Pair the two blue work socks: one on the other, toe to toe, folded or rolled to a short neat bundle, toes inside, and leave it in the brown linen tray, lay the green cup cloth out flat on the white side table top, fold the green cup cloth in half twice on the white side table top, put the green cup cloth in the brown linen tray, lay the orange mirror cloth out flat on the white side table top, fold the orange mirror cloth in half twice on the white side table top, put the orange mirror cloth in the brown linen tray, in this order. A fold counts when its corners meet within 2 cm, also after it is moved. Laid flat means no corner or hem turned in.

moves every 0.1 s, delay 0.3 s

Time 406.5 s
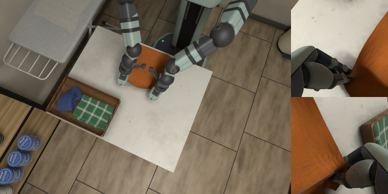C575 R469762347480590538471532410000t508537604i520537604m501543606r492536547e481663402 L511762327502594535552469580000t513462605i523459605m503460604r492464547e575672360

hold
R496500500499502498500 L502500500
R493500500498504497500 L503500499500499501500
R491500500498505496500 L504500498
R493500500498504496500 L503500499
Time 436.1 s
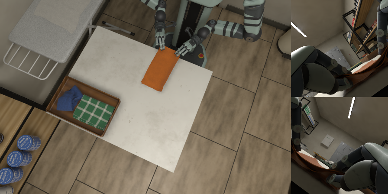C575 R525760394510555417480419444000t512530605i519541605m506541607r492534553e476733481 L545761385431554453529581551000t512472606i521462604m505459607r492466553e645740405

Rr500500498 Lr500500498
Rr500500498 Lr500500498
Rr500500498 Li498509496r500500498
Rr500501498 Lr500500498
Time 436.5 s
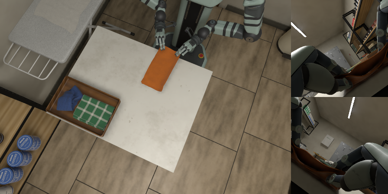C575 R525760394510555417480419444000t513530605i520540605m506541607r492534550e476733481 L545761385431554453529581551000t511472606i519461605m505460606r492466551e645740405

R500499500501499500500 L500499500502501499500
R499497498506499498500 L499497497506505497500r500499498
R497494495511498495500r500501499 L498492494510508495500e514487481
R495488490514497495500 L496485489512509493500e514484476
R493480486514496496500 L493479486512508492500r499499499
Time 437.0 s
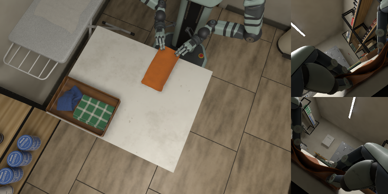C575 R525760393512557419480421442000t513530605i520540605m506541607r492535548e474732481 L545761385430558457532578554000t511472606i521462604m505459606r492465548e646739403

R492474484513495497500e476479491 L491474483511507491500
R491471481513494498500e475476488 L490471481510506491500
R490472479515494498500 L489471480511506490500
R491475479516496497500 L488475481512505489500
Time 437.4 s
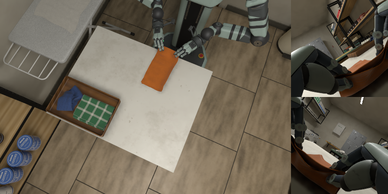C575 R522753388520571433479436426000t513530605i520540605m506541607r492536547e465725478 L542754379434571475546564561000t511472606i520462604m505459606r491464546e650732391

R491481482515498498500 L490482482511503489500
R493486484513498498500 L491487486510502491500
R494490486512499498500 L491489488509501492500
R493493487512500498500e484460471 L493493488509501491500e484453461
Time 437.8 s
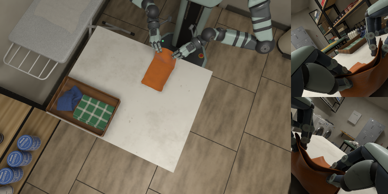C575 R518743380527583451482454413000t513530605i520540605m506541606r492536547e455713469 L538744371445583492559546567000t511472606i520462604m505459606r491464546e648721375

R493494487511501498500e488461467 L494495487508500491500e478453464
R492495487512501498500e493464465 L495496485509499491500e473457469
R491495484514501497500e498464459 L493497483511499490500e467459475
R488496481517502497500e503468458 L492498479513498488500
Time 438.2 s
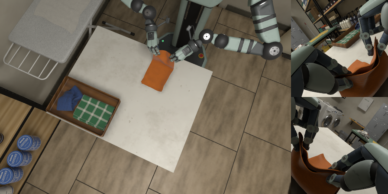C575 R516740374529589465481469407000t513530605i520540605m506540606r492536547e448697458 L534740365454589502563531571000t511471606i521462604m505459606r491464546e642703359

R488499479519503496500 L491500478515498487500
R489501479519503495500 L490501478515497488500
R490504481518503495500 L490504480515497489500
R490507481518504495500 L489506480515496489500
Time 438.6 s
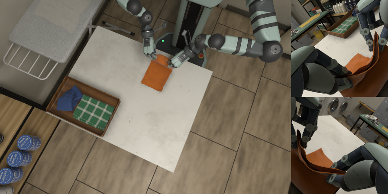C575 R511739366533593485478492403000t513530605i520540605m506540606r492536547e448684442 L531739357468593517565508576000t511471606i521462604m505459606r491464546e628688351

R490510481517505494500 L490510481515496490500
R491513481516505494500 L490513481515495491500
R491517482516505493500 L491517481515495492500
R492520483515506493500 L491520481514494492500
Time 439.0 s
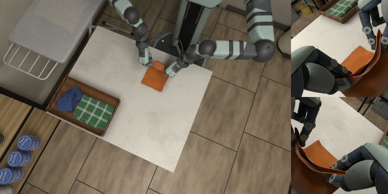C575 R507742359541591507473519405000t513530605i520540605m506540606r492536547e452680431 L526742349481591536560481578000t512471606i521462604m505459606r491464546e617684349

R491522483515507493500 L492523482514493493500
R491524484514508493500 L492524483514492493500
R493523487511507494500 L494522485512493494500
R494520489508507495500 L495519488509494496500
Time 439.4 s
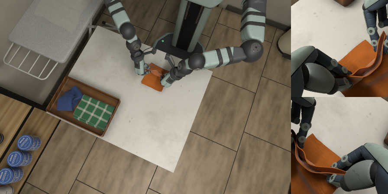C575 R503750351551583523469543415000t513530605i520540605m506540606r492536547e459682421 L522750342487583554549458576000t512471606i521462604m505459606r491464546e604685350

R495517492506506497500 L497517491506494497500
R497513495503505499500 L498514494503495498500
R499507498501503500500 L500508497501497499500
hold
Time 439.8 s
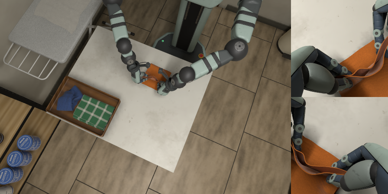C575 R500758346560575528465556425000t513530605i520540605m506540606r492536547e466685414 L520759336487575565539444573000t512471606i521462604m505459606r491464546e592687353

hold
hold
hold
hold
hold
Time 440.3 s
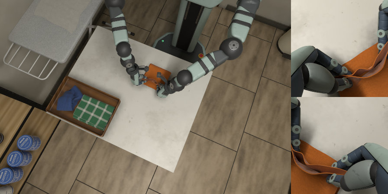C575 R500760345561574527463557427000t513530605i520540605m506540606r492536547e467686413 L519761335486574565536442573000t512471606i521462604m505459606r491464546e590688354

hold
R502498502t501519493i497493497m498491495 L502498503t503479492i497506497m499509494r500500501
R503497503t501509497i499502500m499501498r500499503 L503497505t502490496i499497500m500499497r501501504
R502497504t500497499i500511501m500511499r500498507 L503496505t501502499i500487501m500489499r500500506
R502497504t500492500i500513501m499514499r500499506e501505499 L503497504t500507499i499485500m500486499r500502507
R502497504t499490500i500515500m499513499r500500505e502504499 L502497503t500509500i499486500m499487500r500502506e500504501
R502498503t500494500i500507499m499507500r500500503 L502498503t500506500i499493500m499494500e499504501
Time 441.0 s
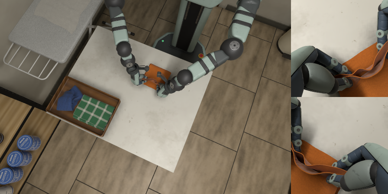C575 R500760346561574527463557427000t513531605i520543606m506543606r492535549e466686413 L520760336486574565537443573000t512470605i521458605m506457606r492465549e592688353

R502498503i500502499m500502500 L502499503t500502500i500498500
L502498502
Ri500499500 L502498502
hold
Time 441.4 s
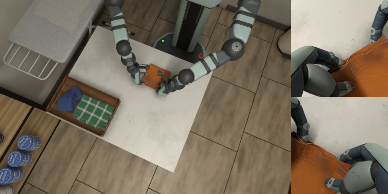C575 R501759347561574527463557427021t513523605i520557605m505556605r492534555e466687414 L520760337486574565536442573021t512477604i520444605m505444605r491467556e592688353

hold
hold
hold
hold
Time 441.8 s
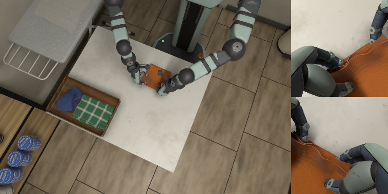C575 R501759347561574527463557427020t513523604i520556605m505556605r492534556e466687414 L521759337486574565536442573021t512477604i520444605m505444605r492467556e593688353

R501499502
hold
R501499502
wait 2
R497497494t500498500i500502500m500502500 L497498494t500502500i500498500m500498500
R494494487t500494500i500506500m500505500 L494494488t500506500i500495500m500495500
R494484487t500493500i500507500m500506500 L494484487t500507500i500494500m500494500
R496475492t500495500m500505500 L497475493499500501500t500505500
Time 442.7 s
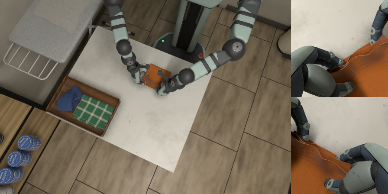C575 R501759347561574527463557427020t513523604i520556605m505556605r492534556e466686414 L521759337486574565536442573021t512477604i520444605m505444605r492467556e592688353

R500472500494499503500i500502500 L501472501494500503500
R504477507489498506500 L505477507488501505500
R506484511485498508500 L508485511484501507500
R507492512483498509500 L508492513483501508500
